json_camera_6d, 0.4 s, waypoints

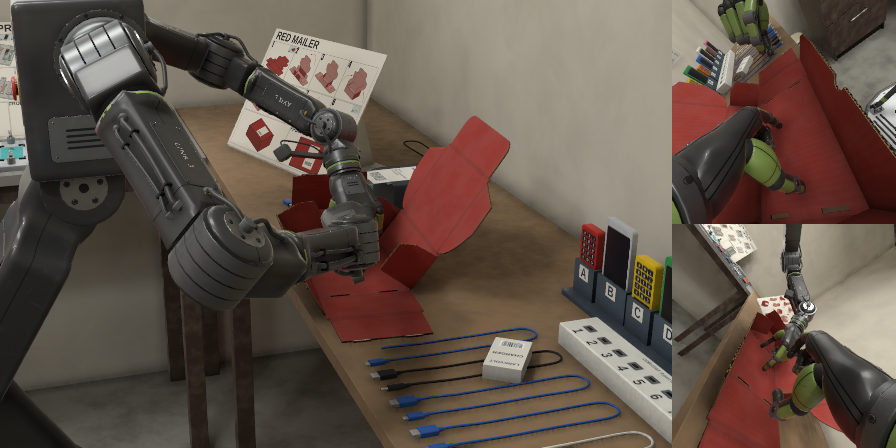R 19 47 1558, 19 52 83, -26 -79 55, 35, tips 15 12 111, 15 81 112, 6 44 74, -10 40 66, -21 39 59. L 23 52 1737, 1 94 35, -36 -32 88, 63, tips 15 7 124, 15 -99 124, 7 -44 74, -10 -41 66, -22 -39 59. Base. Camera 1471, -1 -94 -35
{"right": {"position": [0.019, 0.047, 1.558], "rotation": [-0.946, 0.325, 0.017, -0.261, -0.791, 0.553], "gripper": 0.035, "thumb": [0.015, 0.012, 0.111], "index": [0.015, 0.081, 0.112], "middle": [0.006, 0.044, 0.074], "ring": [-0.010, 0.040, 0.066], "little": [-0.021, 0.039, 0.059]}, "left": {"position": [0.023, 0.052, 1.737], "rotation": [-0.932, 0.138, -0.334, -0.361, -0.320, 0.876], "gripper": 0.063, "thumb": [0.015, 0.007, 0.124], "index": [0.015, -0.099, 0.124], "middle": [0.007, -0.044, 0.074], "ring": [-0.010, -0.041, 0.066], "little": [-0.022, -0.039, 0.059]}, "base": [0.000, 0.000, 0.000]}

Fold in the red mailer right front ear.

{"right": {"position": [-0.005, 0.078, 1.535], "rotation": [-0.995, 0.048, -0.083, -0.089, -0.784, 0.614], "gripper": 0.035, "thumb": [0.015, 0.012, 0.111], "index": [0.015, 0.081, 0.112], "middle": [0.007, 0.044, 0.074], "ring": [-0.010, 0.040, 0.066], "little": [-0.021, 0.039, 0.059]}, "left": {"position": [0.019, 0.064, 1.744], "rotation": [-0.933, 0.131, -0.336, -0.360, -0.326, 0.874], "gripper": 0.043, "thumb": [0.017, -0.012, 0.125], "index": [0.016, -0.081, 0.127], "middle": [0.007, -0.044, 0.074], "ring": [-0.010, -0.041, 0.066], "little": [-0.022, -0.040, 0.059]}, "base": [0.000, 0.000, 0.000]}
